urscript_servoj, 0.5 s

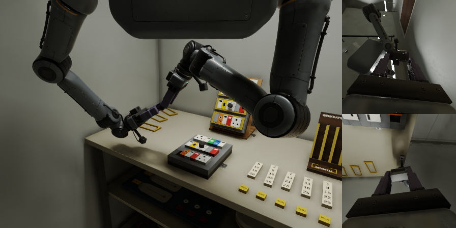R joints -21 -3 -46 128 12 -89 -49, 248 87 242, 13 48 -87, -97 25 0, 44. L joints 23 43 -86 74 -1 94 31, 258 126 212, -21 -82 53, 97 -25 0, 52. Torso joints 595. Base. Camera -560 -12 500, 93 10 -35, 10 -99 -1
servoj([-0.3738, -0.0473, -0.7944, 2.2290, 0.2170, -1.5581, -0.8504]) # right
rq_move(137) # right
servoj([0.4098, 0.7471, -1.4933, 1.2835, -0.0155, 1.6411, 0.5338]) # left
rq_move(115) # left
set_torso([0.595])
set_base([0.000, 0.000, 0.0000])

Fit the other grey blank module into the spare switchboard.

servoj([-0.3736, -0.1363, -0.7242, 2.1953, 0.2564, -1.7280, -1.2479]) # right
rq_move(163) # right
servoj([0.3823, 0.8763, -1.4466, 1.2702, -0.0022, 1.5554, 0.5146]) # left
set_base([0.000, 0.000, 0.0003])
